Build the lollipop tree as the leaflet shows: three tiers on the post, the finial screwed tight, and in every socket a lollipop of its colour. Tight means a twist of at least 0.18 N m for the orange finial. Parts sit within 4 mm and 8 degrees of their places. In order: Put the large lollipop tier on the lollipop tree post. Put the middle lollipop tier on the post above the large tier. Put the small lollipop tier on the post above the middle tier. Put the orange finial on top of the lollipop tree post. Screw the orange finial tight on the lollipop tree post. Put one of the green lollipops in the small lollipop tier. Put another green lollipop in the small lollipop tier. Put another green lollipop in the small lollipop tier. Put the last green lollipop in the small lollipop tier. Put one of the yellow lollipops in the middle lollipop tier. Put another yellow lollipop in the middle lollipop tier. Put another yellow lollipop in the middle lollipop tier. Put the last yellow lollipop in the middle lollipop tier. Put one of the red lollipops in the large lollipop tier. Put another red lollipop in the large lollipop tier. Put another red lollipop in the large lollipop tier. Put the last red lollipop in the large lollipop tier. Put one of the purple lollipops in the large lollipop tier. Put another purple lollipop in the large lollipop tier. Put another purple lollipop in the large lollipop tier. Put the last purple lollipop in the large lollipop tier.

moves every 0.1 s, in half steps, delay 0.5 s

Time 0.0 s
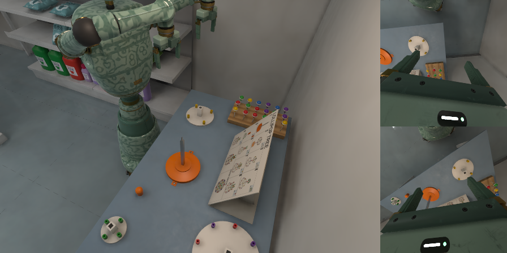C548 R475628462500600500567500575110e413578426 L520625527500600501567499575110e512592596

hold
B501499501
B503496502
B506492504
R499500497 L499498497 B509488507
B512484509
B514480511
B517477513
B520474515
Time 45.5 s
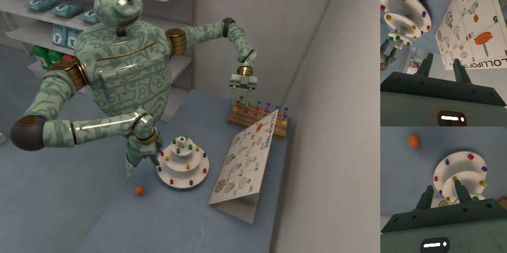C548 R468681365516599501497500600052e395608337 L555654417487569429598500482050e548615528

R495538492
R500518500
hold
R500500500
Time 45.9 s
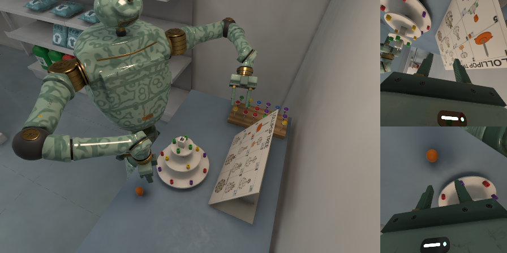C548 R459698355504600501475500597052e391618336 L555654417487569429598500482050e548615528

hold
hold
hold
R489508496
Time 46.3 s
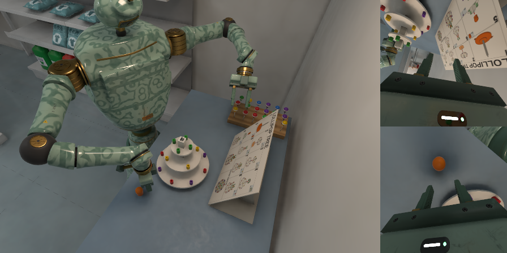C548 R457707351500600500468500595052e392624337 L555654417487569429598500482050e548615528

R476520491
R462536486
R453548483
R462542488
R475526493
R489512496
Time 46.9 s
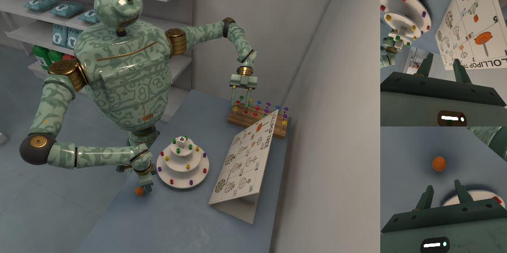C548 R456708351500600500468500595052e391624337 L555654417487569429598500482050e548615528

hold
hold
R499498502500500500475
hold
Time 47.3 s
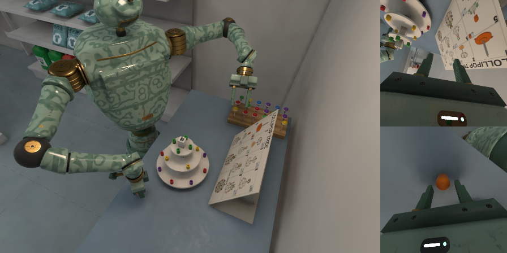C548 R448717348500600500468500595052e384629337 L555654417487569429598500482050e548615528

hold
hold
R500496500
R500484500
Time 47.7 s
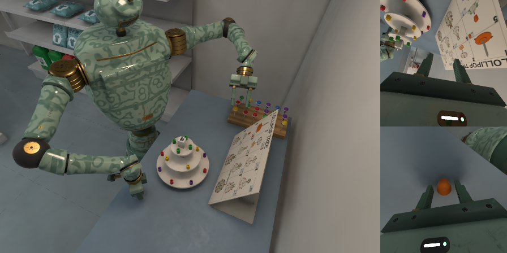C548 R446719347500600500468500595052e383630337 L555654417487569429598500482050e548615528

R500468500
R505442504
R512420509
R526410518499494502500
R540410529499486502500
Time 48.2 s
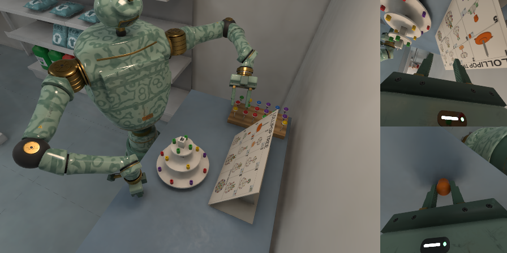C548 R446718348500600500468500595031e383630337 L555654417487569429598500482050e548615528

R552414538501482503500e553444500
R559418543502480501500
R561422543500480500500
R560422545500478500500
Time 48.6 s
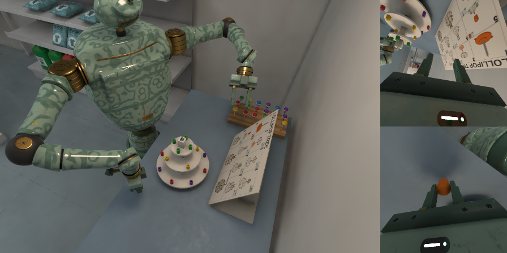C548 R448707348501600500468500595031e382623336 L555654417487569429598500482050e548615528

R560420545500476500500
R560422545500476500500
R560424545500476500500
R564428546501476498500
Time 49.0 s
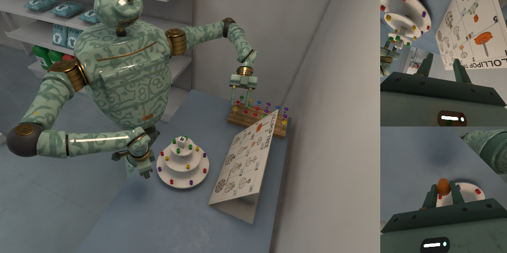C548 R458688356500600500457500590031e392611336 L555655417487569429598500482050e548616528

R569436550501474498500
R569448550500472500500
R557466542500478500500
R540484529501484498500
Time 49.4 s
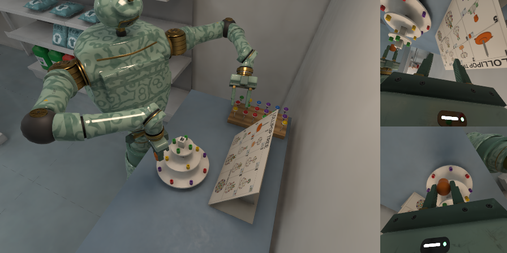C548 R472670366500600499442500581031e406601340 L555654417487569429598500482050e548616528

R519506513
R505520504
R500516500
hold
